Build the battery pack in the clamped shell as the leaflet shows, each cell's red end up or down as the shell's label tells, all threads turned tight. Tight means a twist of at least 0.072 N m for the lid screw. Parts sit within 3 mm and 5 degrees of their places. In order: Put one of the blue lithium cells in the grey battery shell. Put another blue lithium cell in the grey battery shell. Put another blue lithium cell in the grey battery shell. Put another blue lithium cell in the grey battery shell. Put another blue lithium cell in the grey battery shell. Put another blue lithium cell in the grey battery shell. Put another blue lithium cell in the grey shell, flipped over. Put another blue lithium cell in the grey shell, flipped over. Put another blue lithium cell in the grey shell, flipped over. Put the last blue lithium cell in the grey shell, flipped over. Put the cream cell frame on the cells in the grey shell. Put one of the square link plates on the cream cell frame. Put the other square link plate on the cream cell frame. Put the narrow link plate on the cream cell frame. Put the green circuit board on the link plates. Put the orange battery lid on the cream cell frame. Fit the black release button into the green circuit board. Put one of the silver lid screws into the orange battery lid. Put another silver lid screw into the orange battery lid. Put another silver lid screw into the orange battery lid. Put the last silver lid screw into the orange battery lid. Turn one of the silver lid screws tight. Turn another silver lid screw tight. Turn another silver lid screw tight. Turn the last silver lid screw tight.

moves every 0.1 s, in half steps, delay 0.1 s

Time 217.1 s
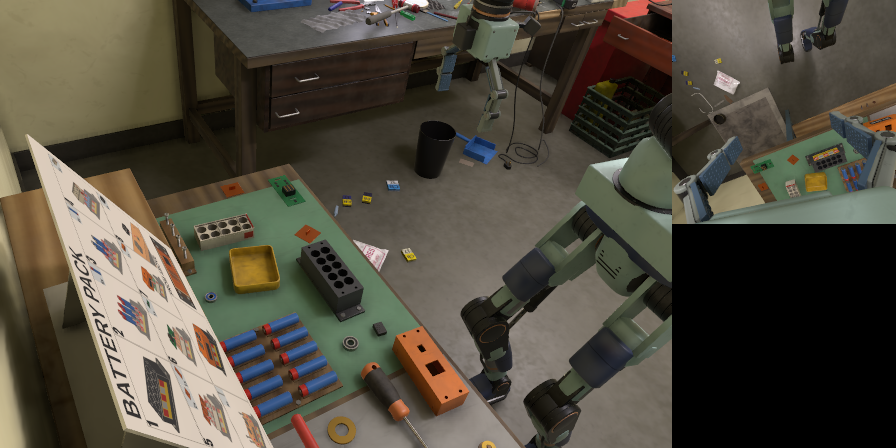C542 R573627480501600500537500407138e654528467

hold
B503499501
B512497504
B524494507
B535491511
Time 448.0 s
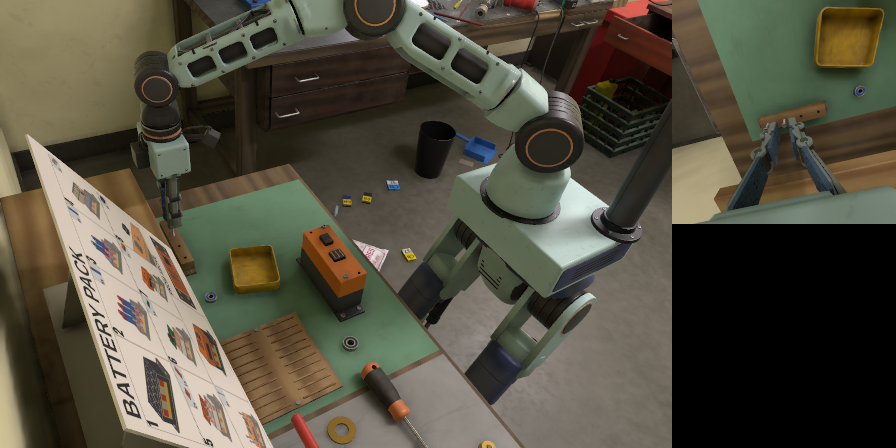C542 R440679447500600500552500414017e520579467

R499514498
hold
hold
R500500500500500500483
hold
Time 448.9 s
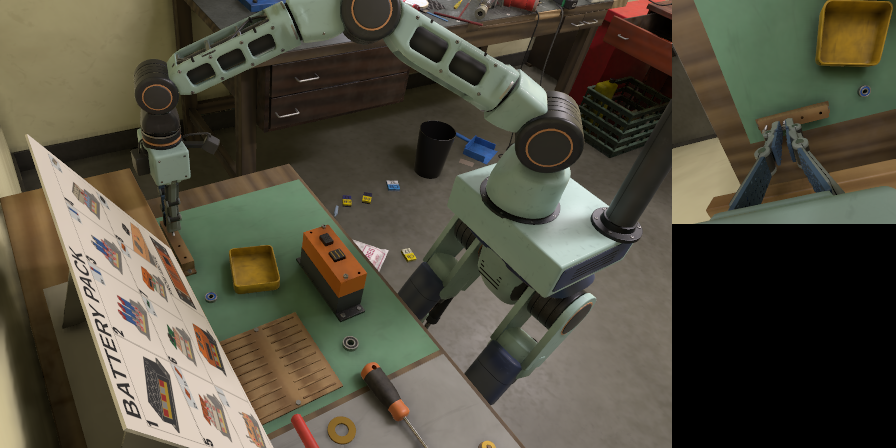C542 R440680447500600500552500414008e520580467

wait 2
R500486500
R503470501
R507448500500494500500
R513436499500482500500
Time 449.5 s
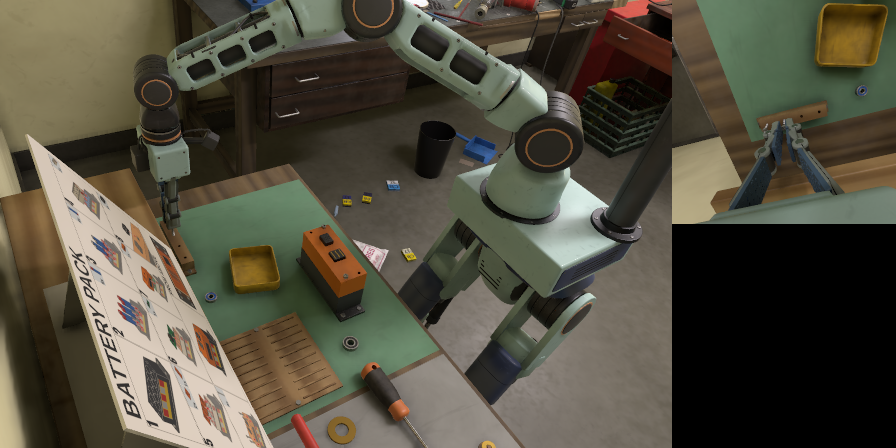C542 R440676447500600500552500415008e521577467

R533448496500456500500e527460523
R551474494500430500500
R564484492500412500500
R570482491501402497500
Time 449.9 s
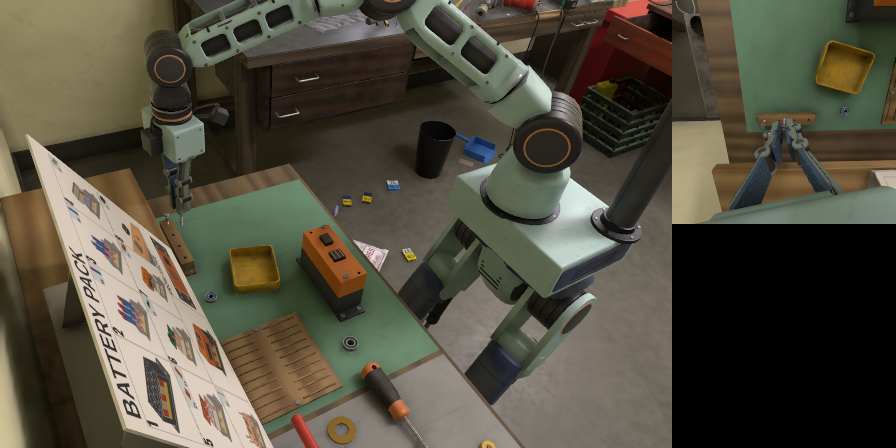C542 R448667446499600500581501441008e529567473

R572482490501400497500
R572484490501400497500e542468540
R573484491502400499500e543472541
R573484491502400499500e543474537
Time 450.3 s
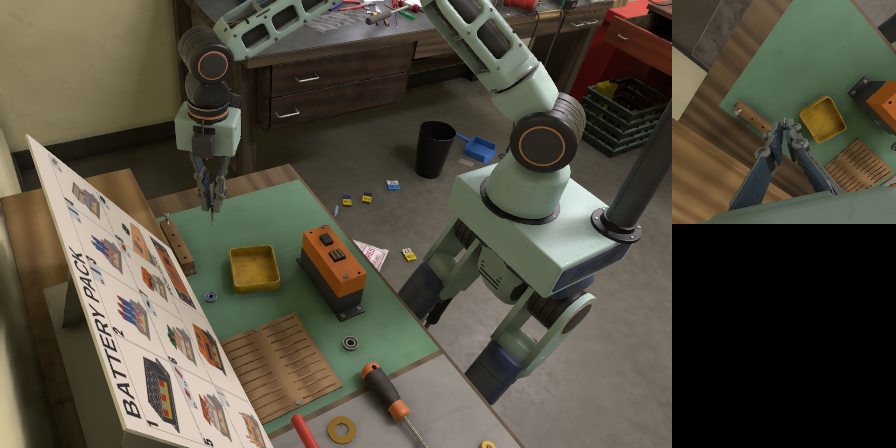C542 R464663444499600501599501513008e539559481

R572484490501400497500e541478535
R575482490501398497500e543480537
R575482490501398497500e543484537
R575482490502396499500e543488537
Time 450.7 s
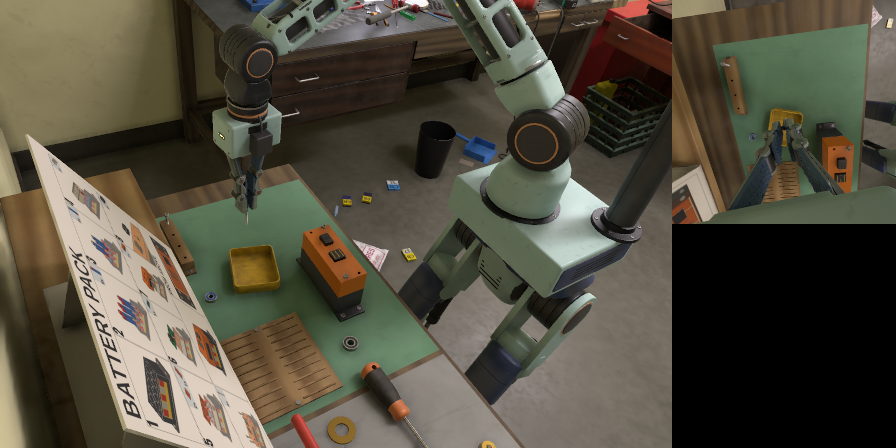C542 R480660442499600501563500577008e548554488

R572484490501398497500
R572484490501400497500
R567486493499408498500
R560486493499418498500
